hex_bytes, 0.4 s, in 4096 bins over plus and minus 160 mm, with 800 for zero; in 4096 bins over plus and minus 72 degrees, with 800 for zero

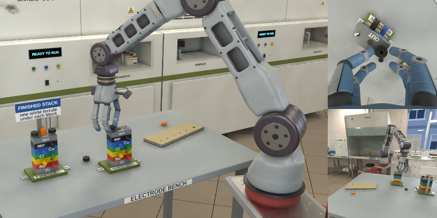R -175 546 1413, 0 100 1, -34 1 -94, 29, tips 19 -23 147, 18 22 147, -18 23 147, -18 -22 146. Base. Camera 699, 1 32 95, 100 -3 0

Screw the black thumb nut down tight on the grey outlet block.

84E8AF7FF7F57EF2A4C4D800800800800800800800800800800800800800800800
